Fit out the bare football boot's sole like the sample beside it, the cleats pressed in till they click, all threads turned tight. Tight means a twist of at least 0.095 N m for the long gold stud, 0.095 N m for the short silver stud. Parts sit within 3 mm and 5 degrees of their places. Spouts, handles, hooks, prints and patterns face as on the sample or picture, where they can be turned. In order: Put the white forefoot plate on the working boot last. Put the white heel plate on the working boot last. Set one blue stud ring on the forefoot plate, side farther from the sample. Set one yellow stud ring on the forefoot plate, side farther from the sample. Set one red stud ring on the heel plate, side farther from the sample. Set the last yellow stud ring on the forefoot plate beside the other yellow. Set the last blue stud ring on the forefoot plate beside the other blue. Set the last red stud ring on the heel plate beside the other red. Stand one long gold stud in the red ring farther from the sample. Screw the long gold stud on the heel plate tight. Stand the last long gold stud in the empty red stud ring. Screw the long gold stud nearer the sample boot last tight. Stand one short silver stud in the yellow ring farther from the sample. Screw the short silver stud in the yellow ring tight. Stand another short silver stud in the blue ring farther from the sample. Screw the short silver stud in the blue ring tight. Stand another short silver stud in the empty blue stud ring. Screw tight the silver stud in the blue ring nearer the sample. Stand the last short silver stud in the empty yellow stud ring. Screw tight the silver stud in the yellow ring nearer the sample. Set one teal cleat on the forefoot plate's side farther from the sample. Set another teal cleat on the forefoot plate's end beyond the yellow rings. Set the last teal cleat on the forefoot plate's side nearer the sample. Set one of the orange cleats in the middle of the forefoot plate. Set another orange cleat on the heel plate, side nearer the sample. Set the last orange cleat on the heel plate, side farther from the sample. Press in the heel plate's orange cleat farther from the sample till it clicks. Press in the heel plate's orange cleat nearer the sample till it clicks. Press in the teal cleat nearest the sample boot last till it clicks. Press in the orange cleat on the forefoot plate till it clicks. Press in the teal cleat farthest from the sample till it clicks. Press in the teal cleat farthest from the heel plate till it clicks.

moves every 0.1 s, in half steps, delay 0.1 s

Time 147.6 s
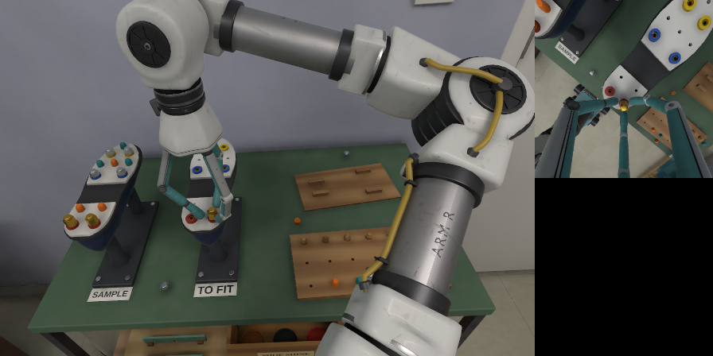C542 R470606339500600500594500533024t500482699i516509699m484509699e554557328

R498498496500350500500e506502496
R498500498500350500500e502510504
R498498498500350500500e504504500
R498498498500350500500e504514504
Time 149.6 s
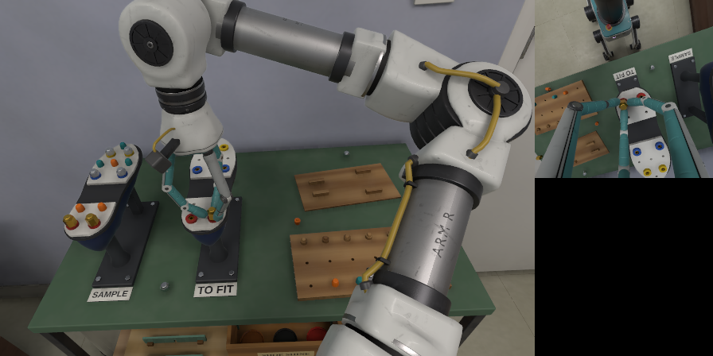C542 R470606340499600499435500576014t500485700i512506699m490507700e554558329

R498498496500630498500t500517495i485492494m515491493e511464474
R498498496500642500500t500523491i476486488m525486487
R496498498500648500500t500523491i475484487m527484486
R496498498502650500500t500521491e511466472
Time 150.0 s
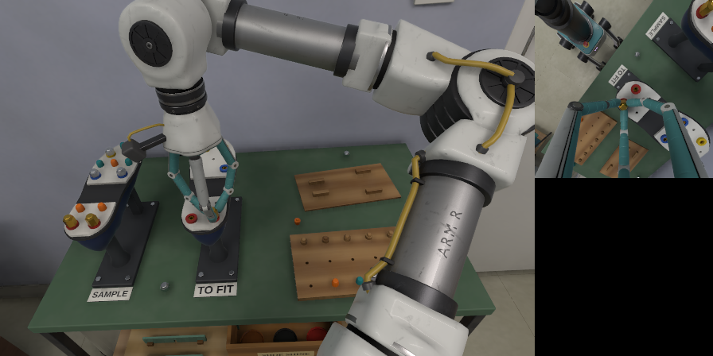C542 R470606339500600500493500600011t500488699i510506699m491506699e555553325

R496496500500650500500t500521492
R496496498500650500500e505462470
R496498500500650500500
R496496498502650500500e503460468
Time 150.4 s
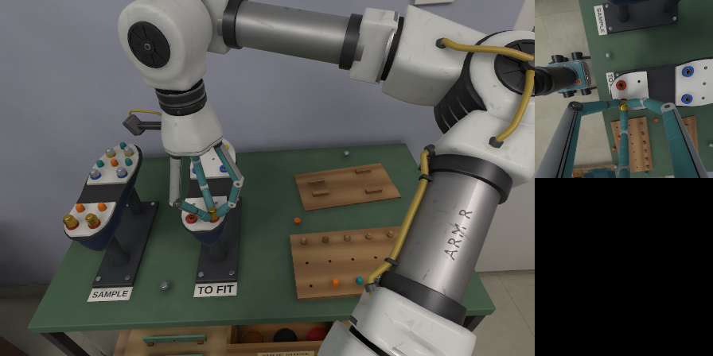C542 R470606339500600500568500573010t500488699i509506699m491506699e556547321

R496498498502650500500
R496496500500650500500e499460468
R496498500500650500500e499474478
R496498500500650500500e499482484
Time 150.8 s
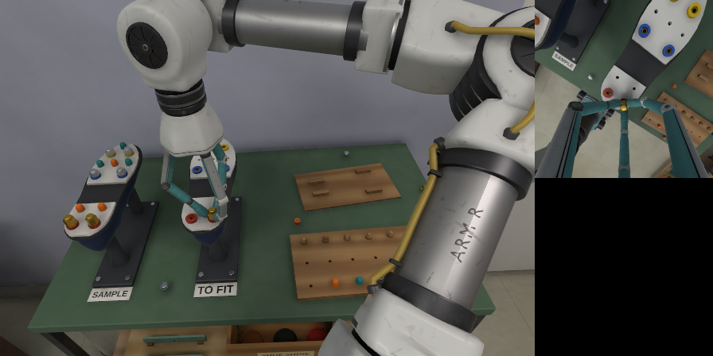C542 R470606339500600500600500500010t500488699i509506699m491507699e556540316

R496498500500650500500e500500498
R496498500500650500500
R496498500500650500500t500519493i474484487m525481486e504506502
R496498500502650498500e502502500
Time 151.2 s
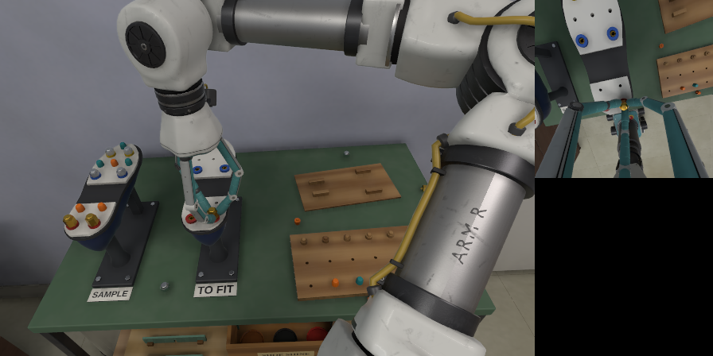C542 R470606339500600499568500427010t500489698i511506699m492508699e555538314

R498498500500648498500i472487487m523479486e504508504
R498498502500640498500m521478487e502506504
R500498500500626500500i470490487m519477488e506512506
R500498500500588500500i468492487m517476488
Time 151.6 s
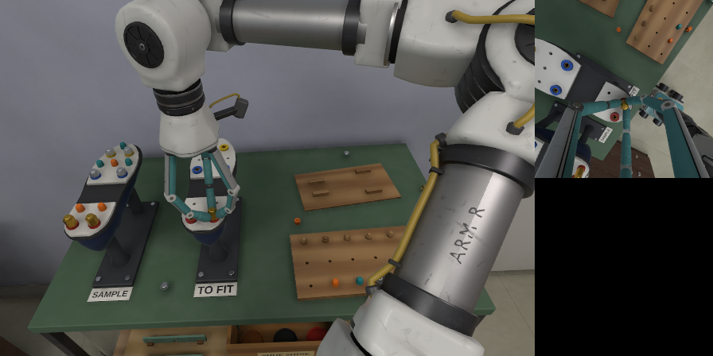C542 R470606339500600499494499400011t500489699i514503699m496509698e555537314

R500498498500550500500i467494486m515475488
Ri466495486m514473488
R500496498
Ri466497487m513471488
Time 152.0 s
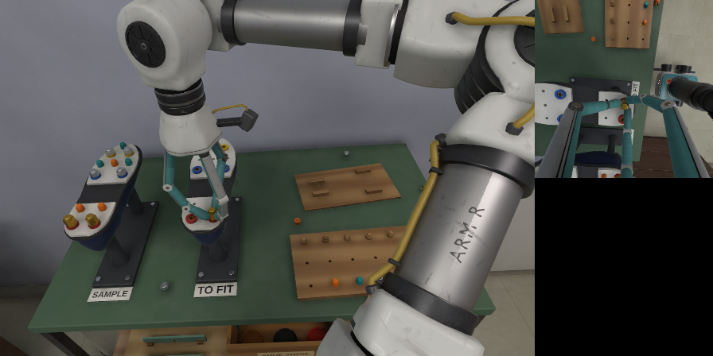C542 R470606340500600499457499410012t500488699i514502699m497510698e555538315

Ri465497487m513470488
Rt501520492i465498486m513468487
hold
Rt501520492i465499486m514467486
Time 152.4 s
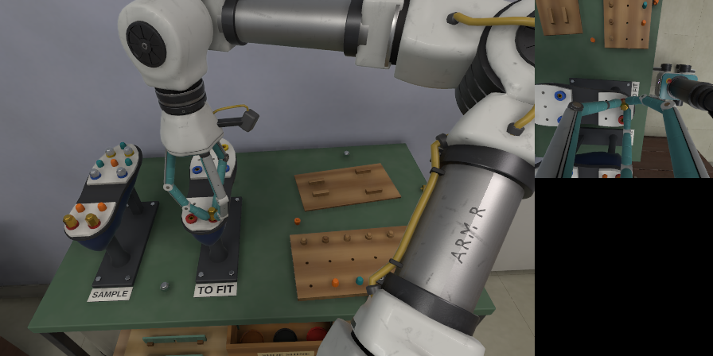C542 R470606339500600499457499410011t500488699i513502698m495510698e555538315

Rt501520492
Rt501520492i464500486
Rt501520493
Rt501519493i464501486
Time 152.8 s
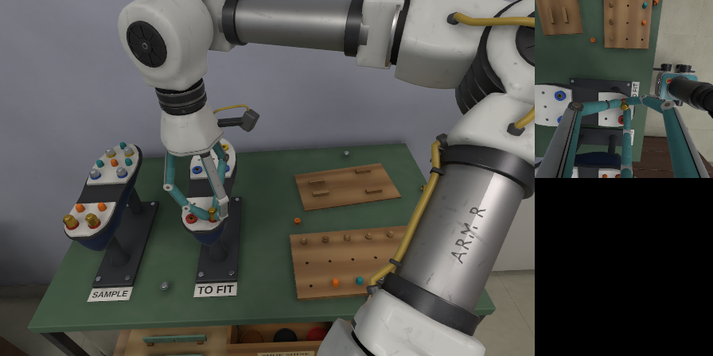C542 R470606339500600499457499410011t500488698i512503699m495510698e555538315

Rt501519493
R498498498500500500500t501519493
Rt502519493i464500486
Rt502519493
Rt502519493
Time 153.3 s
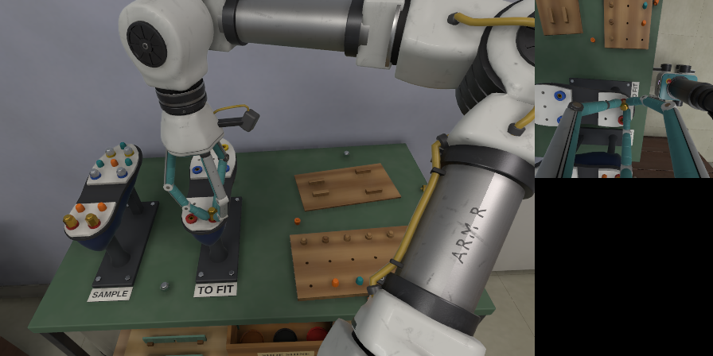C542 R470606339500600499457499410011t500488699i512505699m494510699e555538315

Rt502519493
Rt501510496i483496494m510487494
Rt500501500i501499500m500500501
Rt500499500i501499500m499500500
Rt500498500i500502500m498500500
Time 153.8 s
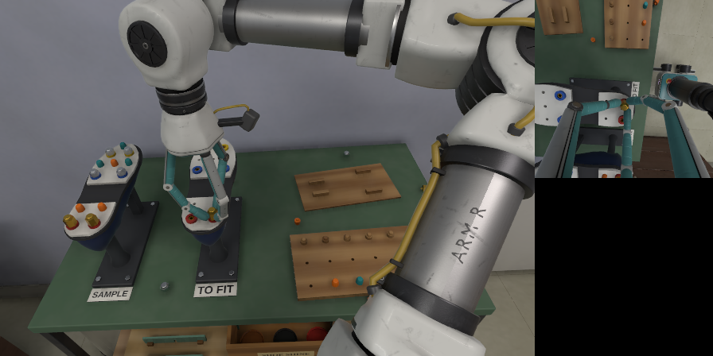C542 R470606340500600499457499410015t500487699i514505699m494512699e555538315

Rt500498500i500502500m497499500
Rt500498500i501502500m497500500
Rt500498500i502503500m496500500
Ri501502500
Rt500499500i500501500m496500500
Rt500499500i500501500m496499500
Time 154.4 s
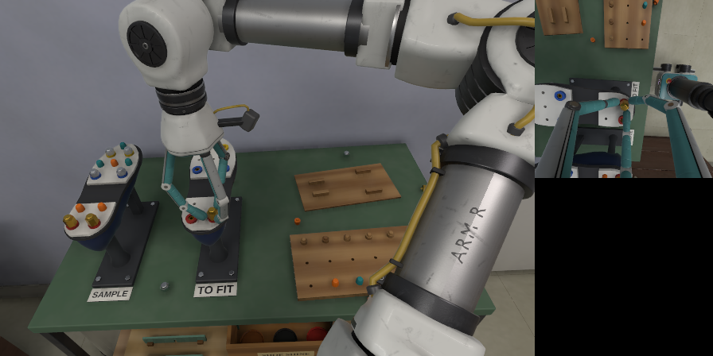C542 R470606339500600499457499410021t500484699i516508699m489512699e555538315

Rt500498500m496498500
R498496498
Rm498498500
hold
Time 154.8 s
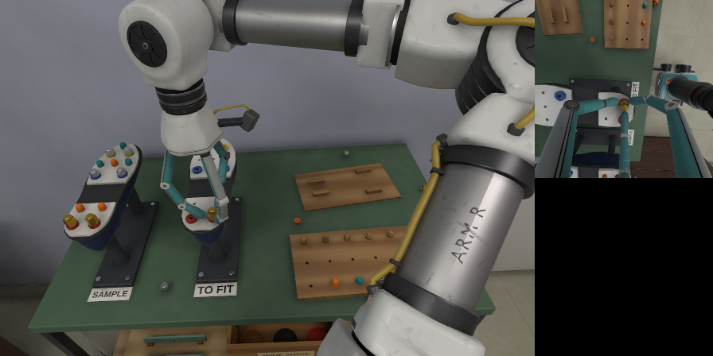C542 R470606339500600499457499410024t500482699i516509699m485510699e555538315

Ri500501500
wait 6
R498500496500476500500
R498500496500452500500
R498498498500426500500
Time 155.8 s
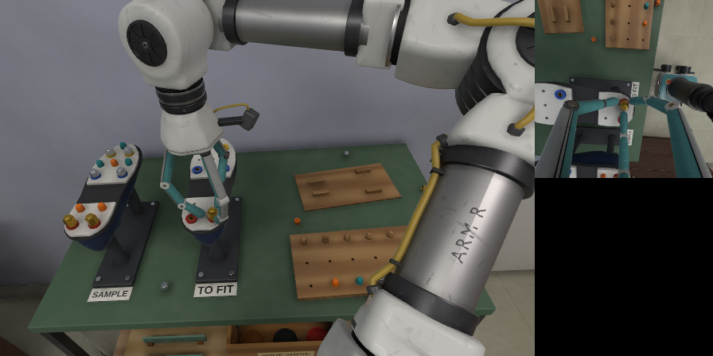C542 R470606339500600499462499408024t500482699i516509699m484509699e555538315

R498498498500414500500
R498498498500412500500e505528518
R498498498500418500500
R498498498500442500500
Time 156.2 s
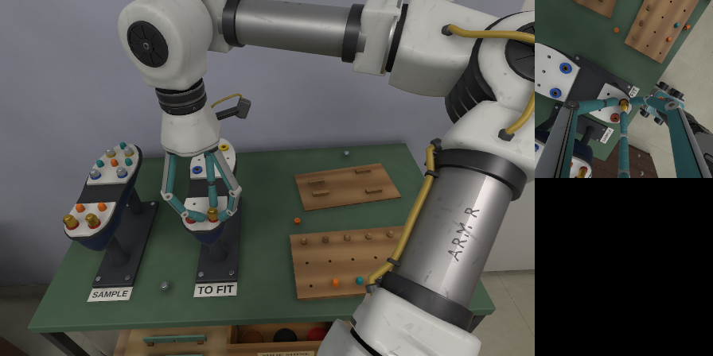C542 R470606339500600499506499400024t500482699i516509699m484509699e556542318

hold
hold
hold
hold
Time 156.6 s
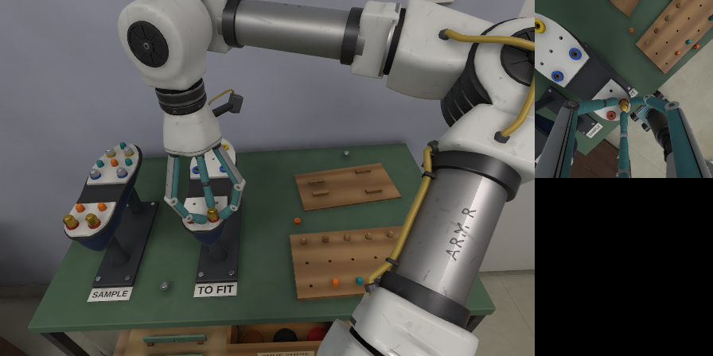C542 R470606339500600499526499403024t500482699i516509699m484509699e556544319

hold
R498498498500502500500t500503500i496498500m504498500
R498498498500506500500
R498498498500508500500t500503500i496498500
R498496498502510500500t500503500i496498500m503498500
R498496498502510500500t500503500i496497500m503498500
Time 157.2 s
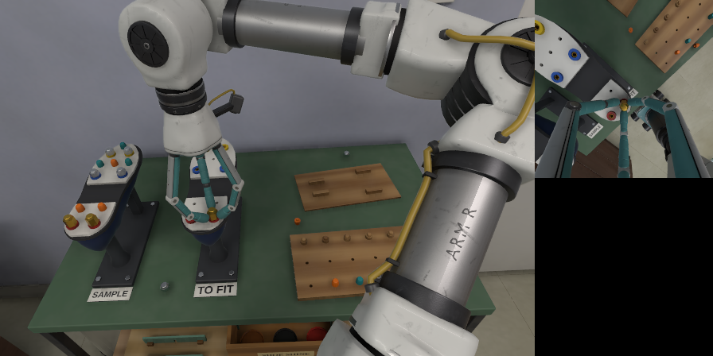C542 R470606339500600499523499403017t500485699i512507699m487507699e556544319

R498498498500512500500t500503501i501500500m504498500
R498498498500528500500t500503501i501500500m499500500
R498498498500548500500t500502499i494496498m505497498
R498498498500564500500t500509496i485491494m514492494e504486486
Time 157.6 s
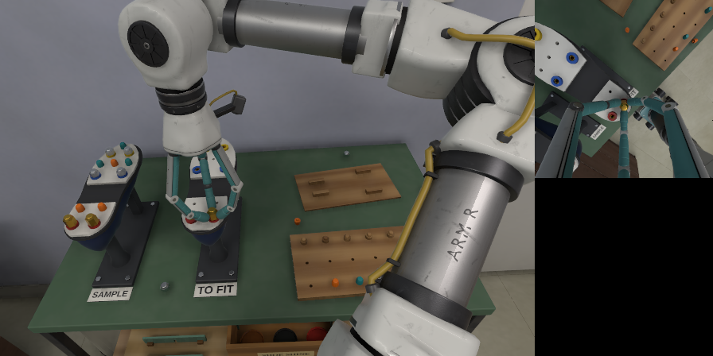C542 R470606339500600499516499401014t500488700i513507700m488507700e556544319

R498498498500570500500t500512494i481490492m518488492
R498496498500572498500t500514494i479491491m518487491
R498496498500568498500t500515494i476491490m518484491
R500496498500550498500t500517494i472492489m519482490
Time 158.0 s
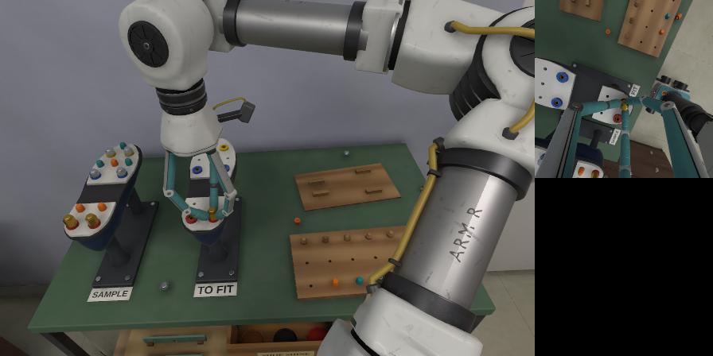C542 R470606339500600499480499402011t500489698i512503699m492509699e556541317

R500496496500530500500t500519493i469492487m520478489
R500496496t500520492i467492486m519476488
Ri467494487m519474488
Ri468495487m519473487
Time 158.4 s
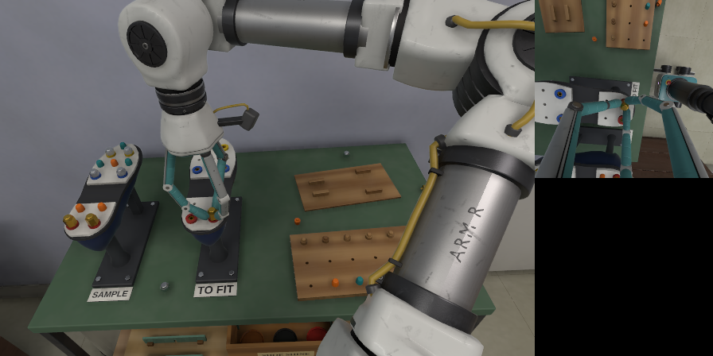C542 R470606340500600499459499409011t500489698i512501699m493510699e556539315

hold
Ri467496487m518472487
Ri467497487m518471487
R498494496i467498487m517470487
hold
Ri466499487m517469486
hold
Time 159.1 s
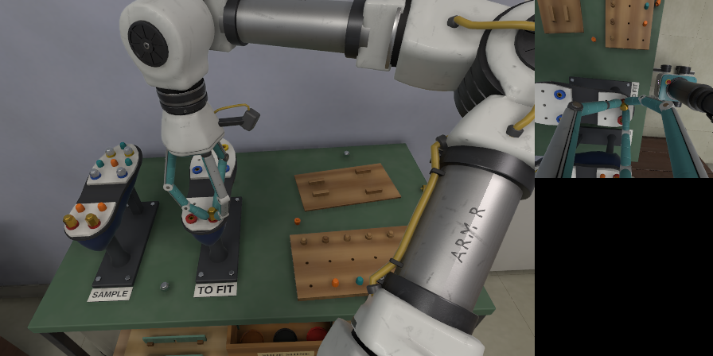C542 R470606339500600499459499409011t500488698i511502699m492509699e556539315

R496494498t501520492i467501487m517468486
hold
hold
Rt500511497i485497495m511488495
Rt500501500i500499500m500500501
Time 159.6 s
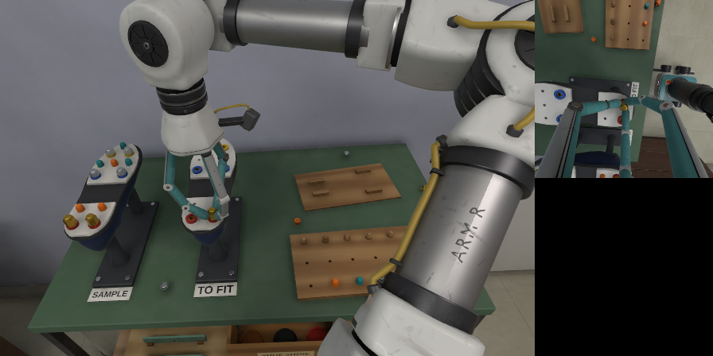C542 R470606339500600499459499409011t500488698i511502699m492509699e556539315

Rt500499500i500501500m499500500
Rt500499499i500501499m498500499
Rt500499499i500502499m497500499
Rt500498500m497500500
Rt500497500i501503500m497501500
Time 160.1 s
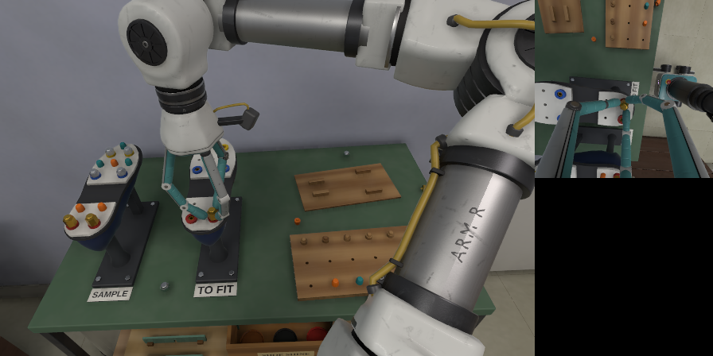C542 R470606339500600499459499409017t500485698i515502699m490511699e555539315

Rt500498500
Rt500501500
Rt500501500i501502500m498500500
R498496498t500499501i501503500m498499501
Ri501503500m498498501
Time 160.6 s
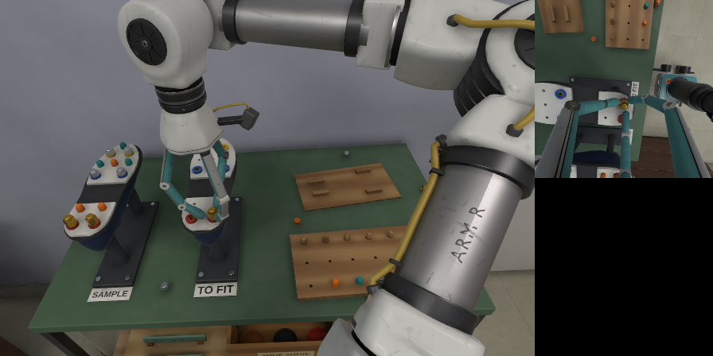C542 R470605339500600499459499409021t500484698i516505699m487512699e555539315

Rt500498501i500502500m498498500
hold
Ri500501500
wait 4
R498500498
hold
hold
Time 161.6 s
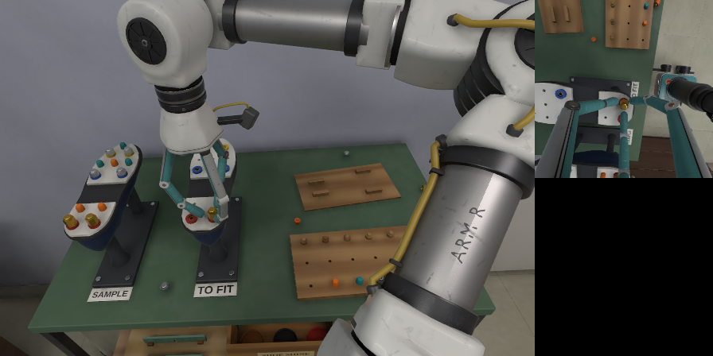C542 R470605339500600499459499409024t500482700i516509699m484509699e555539315

R500500498
R500502498
hold
hold
hold
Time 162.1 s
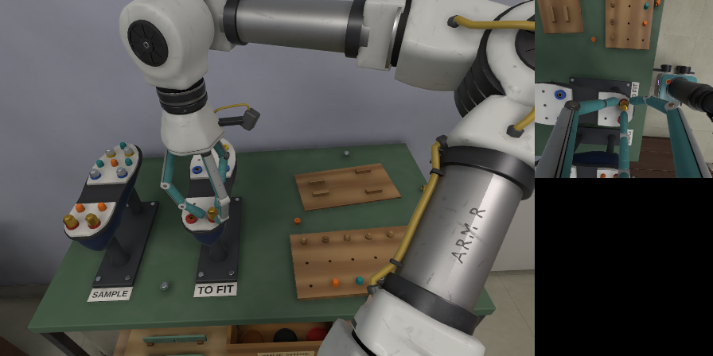C542 R470606339500600499459499409024t500482700i516509699m484509699e556539315

hold
R498498498500466500500e504508504
R498498498500430500500
R498498498500400500500
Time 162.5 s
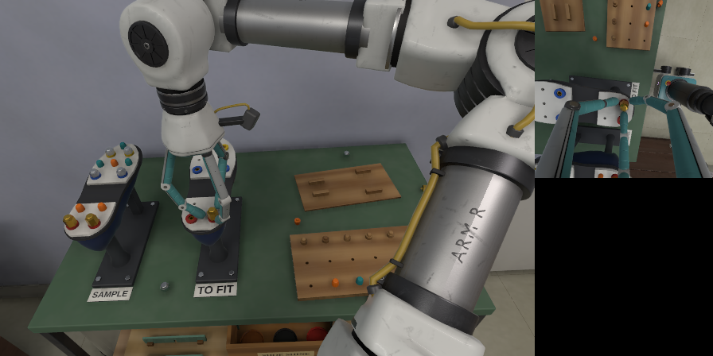C542 R470606339500600499466499406024t500482700i516509699m484509699e556539315

R498498498500394500500
R498498500502420502500
R498498498502452500500
hold
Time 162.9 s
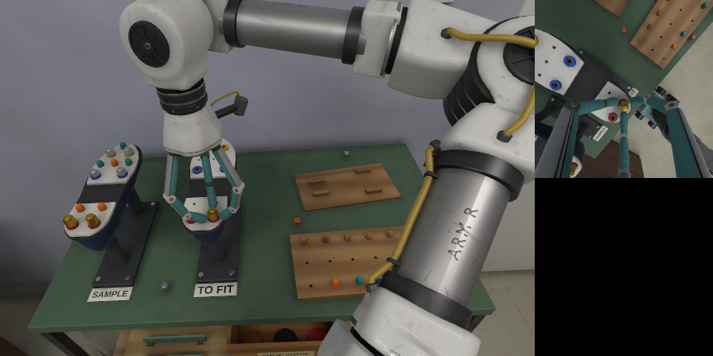C542 R470606339500600499517499401024t500482700i516509699m484509699e556544319

R498498498500494500500
hold
hold
hold
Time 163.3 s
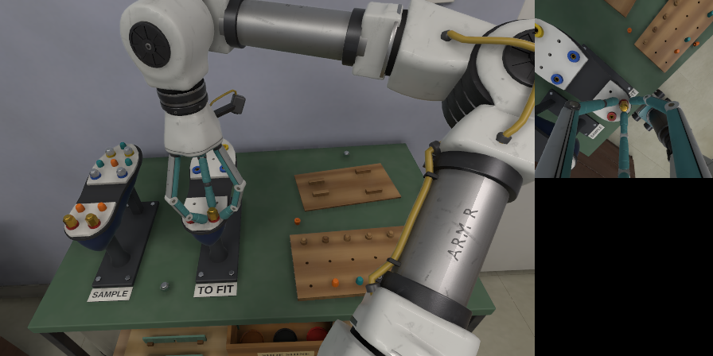C542 R471606340500600499522499402024t500482700i516509699m484509699e556545319

R496498496500504500500t500505500i496498500m504498500
R496498496500506500500
R498498496500508500500t500505500i496498500m504498500e502496494
R498498498500510500500t500505500i496498500m504498500
R498498498500510500500t500501500i496498500m504498500
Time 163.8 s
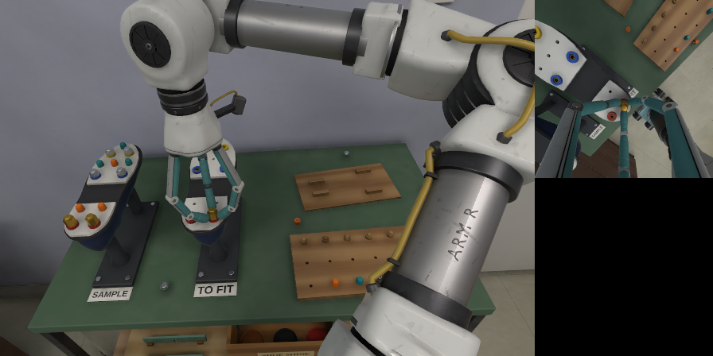C542 R470606339499600499519499402015t500487700i512507699m488507699e556544319

R498498498500512500500i499500500m499500500
R498498498500526498500t500509497i490494496m509494496
R498498498500544498500t500518493i480489491m520488491
R498496498500558498500
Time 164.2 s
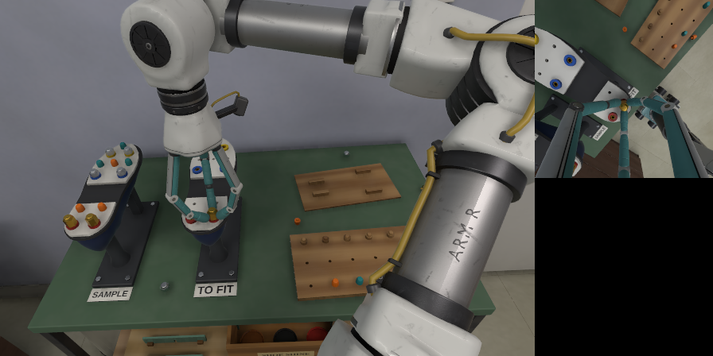C542 R470606339499600499512499401013t500488700i511506700m489507699e556543318

R498496496500564500500m518487492
R498496496500566500500i480491491m516486492
R500494496500564500500t500517494i476491490m517483491e503484484
R500494496500546498500t500520492i472491488m518481489
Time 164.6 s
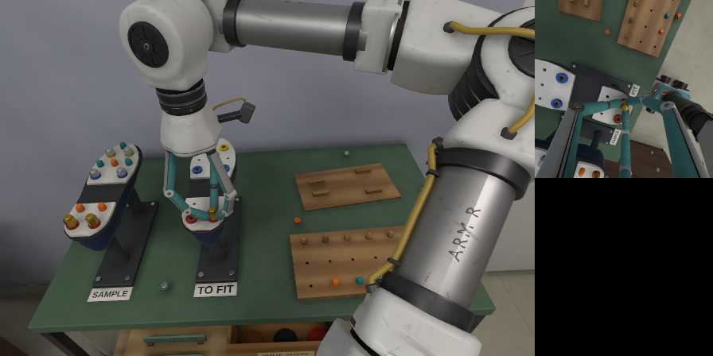C542 R470606339500600499480499402011t500489699i512503699m493509699e556541317

Rt500522491i468491486m519478488
Ri467493486m518476488
R500494494500504500500i467494486m517475488
Rm516474488
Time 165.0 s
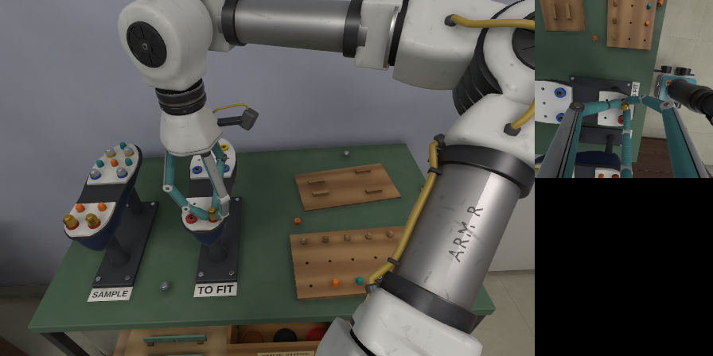C542 R470606340500600499461499408011t500489699i513502699m494510698e555539315

Ri466495486m516473488
hold
R498498496t501522491i466496486m515472488
hold
